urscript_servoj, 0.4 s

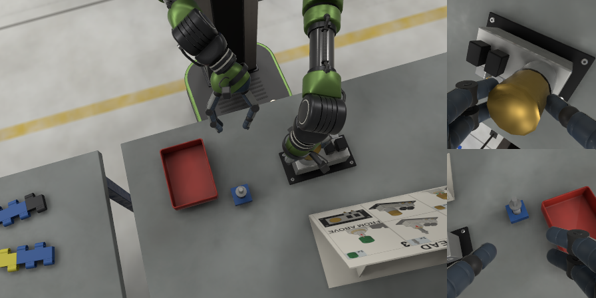R joints -5 -15 121 27 -60 96, 516 -176 210, 59 -20 -79, -32 -95 0, 47, tips 0 -33 145, 12 32 147, -12 32 147. L joints -24 37 51 15 -77 125, 619 -6 134, -9 36 -93, 20 -91 -38, 41, tips 0 30 144, 12 -29 146, -12 -28 146. Torso joints 808. Base. Camera 868 -265 1044, -34 5 -94, 33 94 -6
servoj([-0.0868, -0.2584, 2.1101, 0.4771, -1.0446, 1.6722]) # right
rq_move(160) # right
set_thumb([0.000, -0.033, 0.145]) # right
set_index([0.012, 0.032, 0.147]) # right
set_middle([-0.012, 0.032, 0.147]) # right
servoj([-0.4191, 0.6393, 0.8867, 0.2647, -1.3501, 2.1777]) # left
rq_move(171) # left
set_thumb([0.000, 0.030, 0.144]) # left
set_index([0.012, -0.029, 0.146]) # left
set_middle([-0.012, -0.028, 0.146]) # left
set_torso([0.808])
set_base([0.000, 0.000, 0.0000])

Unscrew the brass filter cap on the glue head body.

servoj([-0.0888, -0.2626, 2.1147, 0.4751, -1.0432, 1.6735]) # right
rq_move(159) # right
set_index([0.012, 0.031, 0.146]) # right
set_middle([-0.012, 0.031, 0.146]) # right
servoj([-0.4007, 0.6544, 0.8807, 0.0600, -1.2195, 2.9414]) # left
rq_move(201) # left
set_thumb([0.000, -0.004, 0.131]) # left
set_index([0.012, -0.002, 0.137]) # left
set_middle([-0.012, -0.002, 0.137]) # left
set_base([0.000, 0.000, 0.0005])
